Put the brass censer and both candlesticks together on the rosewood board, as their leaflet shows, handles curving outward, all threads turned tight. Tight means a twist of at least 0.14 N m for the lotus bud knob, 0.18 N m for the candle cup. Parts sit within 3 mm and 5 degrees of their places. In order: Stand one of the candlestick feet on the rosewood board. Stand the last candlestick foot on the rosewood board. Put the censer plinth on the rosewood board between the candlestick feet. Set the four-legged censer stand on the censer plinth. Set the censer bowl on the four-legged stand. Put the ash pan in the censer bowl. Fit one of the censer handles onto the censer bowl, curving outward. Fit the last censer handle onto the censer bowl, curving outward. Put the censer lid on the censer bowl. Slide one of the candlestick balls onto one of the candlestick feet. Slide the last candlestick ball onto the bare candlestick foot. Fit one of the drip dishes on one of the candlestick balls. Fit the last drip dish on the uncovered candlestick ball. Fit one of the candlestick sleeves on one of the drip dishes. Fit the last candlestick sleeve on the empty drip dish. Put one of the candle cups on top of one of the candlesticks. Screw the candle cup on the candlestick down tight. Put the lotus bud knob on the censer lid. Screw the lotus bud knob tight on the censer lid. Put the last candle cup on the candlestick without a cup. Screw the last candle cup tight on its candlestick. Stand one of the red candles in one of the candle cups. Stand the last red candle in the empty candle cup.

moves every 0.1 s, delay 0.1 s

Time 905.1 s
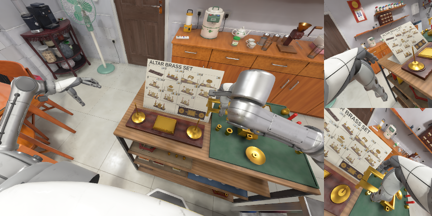C550 R562603339505600501527498596068t512508634i525593635m507593635r489546560e629588276 L410617370544589512445537426104t509510633i525388635m506387635r489387631e372609264

R445497507500501501500t501525497e469461547
R445497506500501500500t501525497e467461544
R445498506t501525497e460458542
R445498506500501501500t501525497e456456538
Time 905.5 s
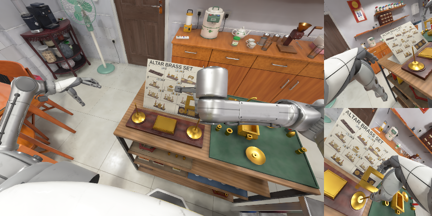C550 R535603343506600501529497596068t512508634i525593635m507593635r489546560e612568301 L410617370544589512445537426104t509510633i525388635m506387635r489387631e373609264

R445499506500501501500t501525497e452454534
R449504506500501500500t501525497e451458528
R455513505t501525497e454466521
R465522503500501501500t501525497e464487513
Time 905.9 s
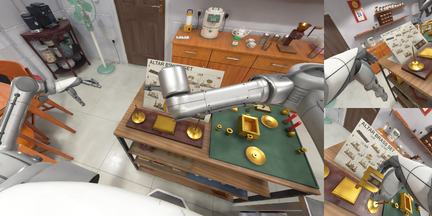C550 R514606347507600501531497595068t512508634i525593635m507593635r489546560e592550313 L410617370544589512445537426104t509510633i525388635m506387635r489387631e373610263

R478529502t501525497e476511506
R488534500t500525497e486521502
R495536499t500525497
R499537498t500525497
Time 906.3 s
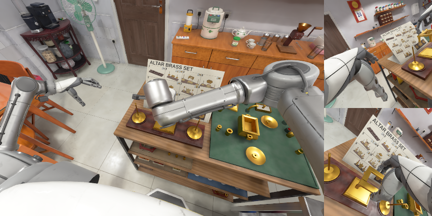C550 R507619348506600501532498595068t512508634i525593635m507593635r489546560e585554315 L410617370544589512445537426104t509510633i525388635m506387635r489387631e373609263

R500536498t500525497
R501532498t500525497
R501524498t500525497e497514498
R501515498t500525497
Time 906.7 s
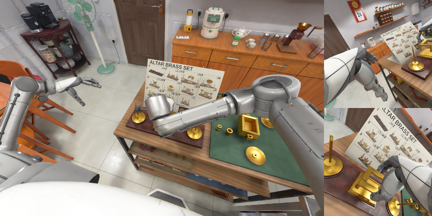C550 R507634348506600500531498595068t512508634i525593635m507593635r489546560e583564314 L410617370544589512445537426104t509510633i525388635m506387635r489387631e373609263

R500506499t500525497
R501502499t500525497
Rt500525497
Rt500525497
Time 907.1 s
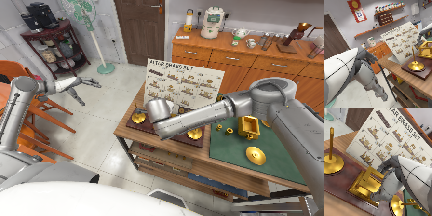C550 R507637348506600501531498595068t512508634i525593635m507593635r489546560e583567314 L410617370544589512445537426104t509510633i525388635m506387635r489387631e373609263

Rt500525497
Rt500525497
Rt500525497
Rt500525497
Rt500525497
Rt500525497
Rt500525497
Rt500525497
R501498498t500525497
Rt500525497
Rt500525497
Rt500525497
Rt500525497
Rt500525497
R502500499501500502500t500525497
R503503499501500503500t500525497
R503505499500500503500t500525497
